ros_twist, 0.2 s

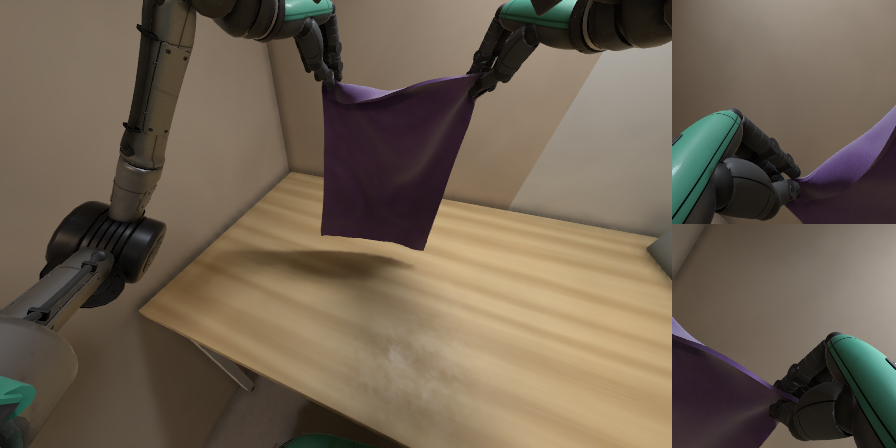R 564 -109 435, 54 20 -82, 78 26 57, 0, tips 15 43 124, 23 52 126, 3 49 126, -12 46 122, -27 48 109. L 567 112 445, 53 -18 -83, -79 27 -55, 0, tips 15 -39 125, 22 -54 127, 3 -49 127, -13 -47 122, -28 -49 109. Base. Head 11 34. Camera 140 18 506, 73 16 -66, 20 -98 -2

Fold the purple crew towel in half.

right_twist: {linear: {x: -0.008, y: -0.002, z: 0.042}, angular: {x: -0.07, y: 0.05, z: 0.07}}
right_gripper: {position: 0.000}
right_thumb: {thumb_x: 0.000, thumb_y: 0.000, thumb_z: 0.000}
right_index: {index_x: 0.000, index_y: 0.000, index_z: 0.000}
right_middle: {middle_x: 0.000, middle_y: 0.000, middle_z: 0.000}
right_ring: {ring_x: 0.000, ring_y: 0.000, ring_z: 0.000}
right_little: {little_x: 0.000, little_y: 0.000, little_z: 0.000}
left_twist: {linear: {x: -0.014, y: 0.005, z: 0.014}, angular: {x: -0.02, y: -0.01, z: -0.06}}
left_gripper: {position: 0.000}
left_thumb: {thumb_x: 0.000, thumb_y: 0.000, thumb_z: 0.000}
left_index: {index_x: 0.000, index_y: 0.000, index_z: 0.000}
left_middle: {middle_x: 0.000, middle_y: 0.000, middle_z: 0.000}
left_ring: {ring_x: 0.000, ring_y: 0.000, ring_z: 0.000}
left_little: {little_x: 0.000, little_y: 0.000, little_z: 0.000}
cmd_vel: {linear: {x: 0.000, y: 0.000}, angular: {z: 0.00}}
head: {pan: 0.00, tilt: 0.00}
